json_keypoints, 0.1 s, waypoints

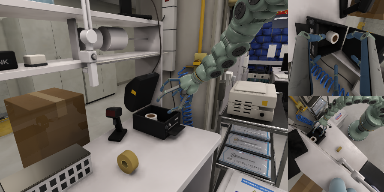R 725 106 1037, 61 41 -67, 78 -18 60, 118, tips 0 -66 192, 62 -20 192, 38 53 192, -38 53 192, -62 -20 192. Camera -65 380 1331, 94 -17 -31, -19 -98 -3
{"arm": {"points": [651.4, 56.5, 1117.8, 671.2, 118.9, 995.7, 778.9, 93.7, 1078.6], "thumb": [0.0, -65.7, 192.0], "index": [62.1, -20.2, 192.1], "middle": [38.2, 52.6, 191.8], "ring": [-38.4, 52.8, 192.0], "little": [-62.0, -20.1, 192.0]}}

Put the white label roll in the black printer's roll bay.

{"arm": {"points": [626.0, 38.1, 1122.6, 648.0, 102.3, 998.5, 760.6, 67.9, 1091.0], "thumb": [0.0, -70.8, 192.0], "index": [67.6, -21.8, 192.0], "middle": [41.7, 57.7, 191.6], "ring": [-41.9, 57.9, 191.9], "little": [-67.5, -21.7, 191.9]}}
